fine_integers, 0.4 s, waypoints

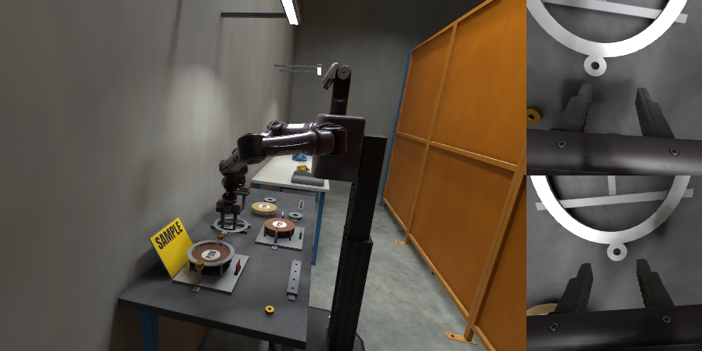R 509 -80 85, -1 0 -100, 100 0 -1, 46. L 488 138 70, 0 0 -100, -100 -5 0, 46. Base. Camera 134 1224 624, 18 -95 -25, -98 -20 7
50922,-7961,8467,-22130,-22223,43,4612,48794,13756,7001,22713,-21685,-50,4576,0,0,0

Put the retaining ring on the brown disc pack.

51251,-8355,4953,-22180,-22240,-4,4612,51243,11972,4964,22165,-22285,-32,4576,13,30,2
